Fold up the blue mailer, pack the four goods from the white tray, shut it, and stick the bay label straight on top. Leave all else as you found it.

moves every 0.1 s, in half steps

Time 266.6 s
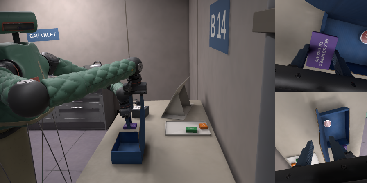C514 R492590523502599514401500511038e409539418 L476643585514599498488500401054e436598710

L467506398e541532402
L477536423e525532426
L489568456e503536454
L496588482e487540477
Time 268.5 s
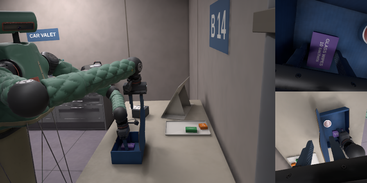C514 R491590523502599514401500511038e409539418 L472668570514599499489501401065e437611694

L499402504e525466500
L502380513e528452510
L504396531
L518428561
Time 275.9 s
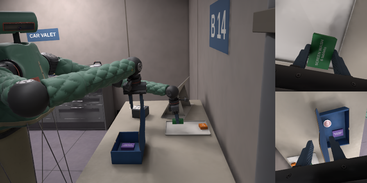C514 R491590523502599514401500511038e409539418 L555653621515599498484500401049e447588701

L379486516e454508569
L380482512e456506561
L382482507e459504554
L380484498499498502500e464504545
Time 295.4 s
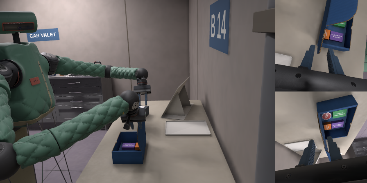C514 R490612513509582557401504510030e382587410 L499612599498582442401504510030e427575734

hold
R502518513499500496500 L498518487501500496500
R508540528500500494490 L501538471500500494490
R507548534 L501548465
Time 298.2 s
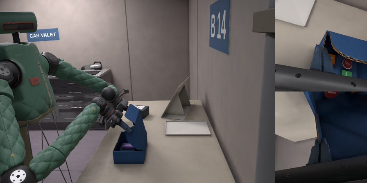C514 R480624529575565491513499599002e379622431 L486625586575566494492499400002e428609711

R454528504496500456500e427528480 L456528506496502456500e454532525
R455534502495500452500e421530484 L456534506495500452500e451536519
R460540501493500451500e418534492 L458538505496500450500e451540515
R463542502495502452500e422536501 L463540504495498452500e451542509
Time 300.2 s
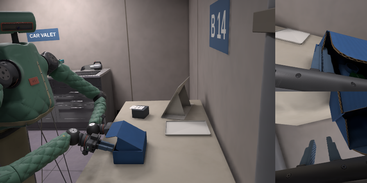C514 R458639514593535490510500599030e342619413 L470643587599495491491498400002e406626716

R525476481505498561500e570444479
R525478494505498561500e583456492
R524474504500492561506e582474507
R521468513496478562500e582484519 L497498501498500499500
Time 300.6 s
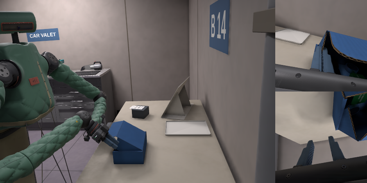C514 R464635512574567493507502600036e356610410 L470643587599495491491499400002e406626716

R515458524492462563511e591472518
R511450537488446559500
R506444546484432554512
R504442558483418549500
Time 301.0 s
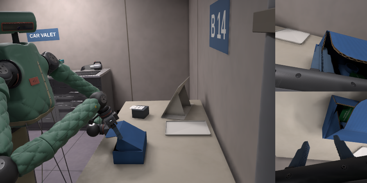C514 R467624520535594508461507592059e376602414 L470643587599495491491498400002e406626716

R501448566483416545511 L501492503501500504500
R502462575482422534500 L506480502501500515500
R505476586483424526509 L510472501502500524510
R507496597486430516500 L510470501502500526505
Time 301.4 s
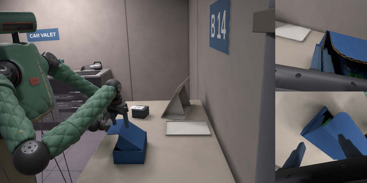C514 R468617534509599508421502561079e399594425 L472640587599506491491499400003e408625717

R513504612486428510509 L508470501502500524511e523480499
R515510619485426506500 L504476499501500515500e522482499
R510506601488438504500 L487478502501500509500
R503502554495468503500 L452478505502500507500
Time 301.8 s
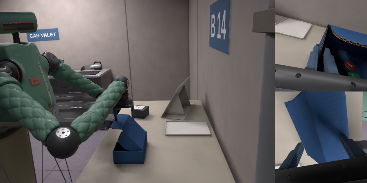C514 R471619558500600499401500511088e420592446 L471635587598520491491499400014e411621718

R496498511500492500500 L445480526502502513509
L479488569505502529500e485440571
L528496594506502544512e486414586
L559504583507500555500e487436565
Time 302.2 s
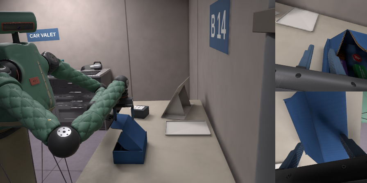C514 R471619559500600500401500510088e421592447 L470634602590543491490500401035e407612730

L571508558507500561514e494476523
L575508527508500564500e515510482
L580504512507500568500e530534449
L585506499507500572516e558536420
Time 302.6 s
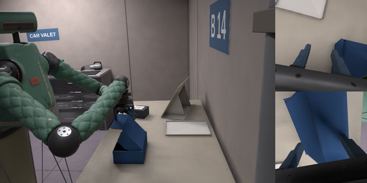C514 R471619559500600500401500510088e420592447 L487636608561579494490500401059e408612729

L594512491509500581500e593516400
L597518474508500583520
L593522455507500580500
L578528438507500574513e617480354
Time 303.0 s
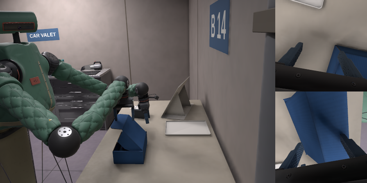C514 R471619559500600500401500510088e421592447 L506640603513599498489500401085e428613706

L562532424507500568500e617450360
L532536412507500555500e606430380
L493540403504500537500e581430409
L462546394504500525500e564442418
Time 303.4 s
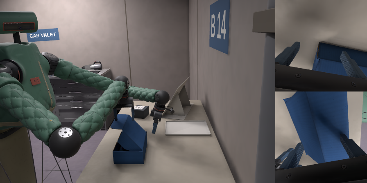C514 R471619559500600500401500510088e421592447 L512650582470595503489500401098e449601683

L448548396502498518500e537482415
L453540413500500513503e519512420
L472522452500500506500
L492504487
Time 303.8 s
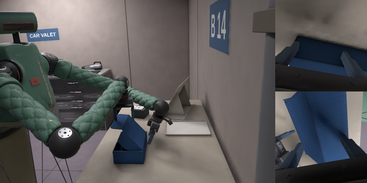C514 R471619558500600500401500510088e421592447 L505657568462593505489501401101e454599670

hold
hold
hold
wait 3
R497496501 L496496501
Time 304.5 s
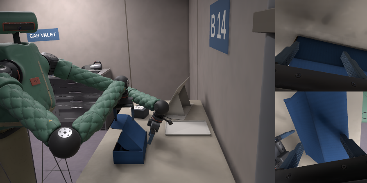C514 R471619558500600500401500510088e421592447 L505657568463593504489500401101e454600670

hold
R496496501
L497496501
hold
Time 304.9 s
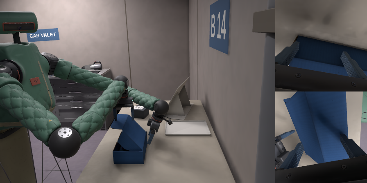C514 R471619558500600500401500510088e421592447 L505657568463593504489500401101e454600671

R497500501 L497498501
R491518503e504480493 L489508502
R482540504e502478488 L480518504
R482550502500502500500e494498492 L480516504500502500500
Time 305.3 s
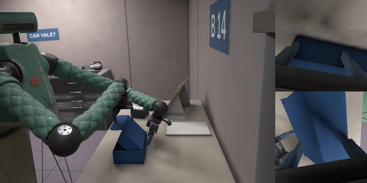C514 R469623559500600500401500510088e421589445 L503659568463593504489500401101e453601672

R491552501 L489506502
R502552501 L496498501
R509548499
R513544498
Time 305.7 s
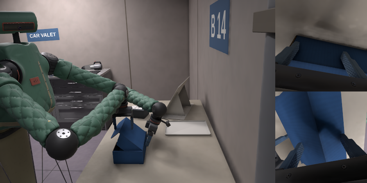C514 R469633559500600500401500511088e418593445 L502660569463593505489500401101e452601672

R518534498
R518532498
R515530499
R506524500
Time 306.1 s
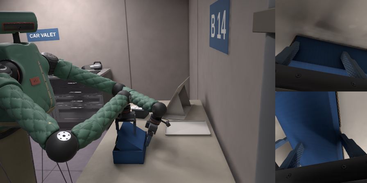C514 R472641559499600500401499511088e418596446 L502660569463593505489500401101e452601672

R498516499
R492516499
R489518501
R487518502
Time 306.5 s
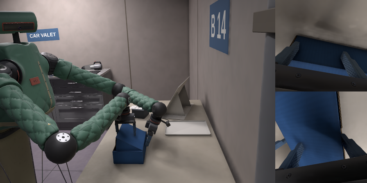C514 R472644559501600500401501511088e417597445 L502660569463593505489500401101e452601672

R485518501499500502522
R485518501
R489518501
R493518502
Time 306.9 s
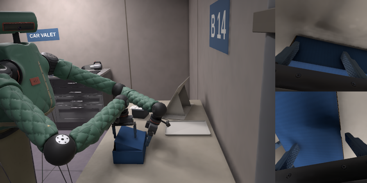C514 R470647559502600500401502511110e416599445 L502660569463593505489500401101e452601672

R493522502
R494522500
R496518501
R498514499
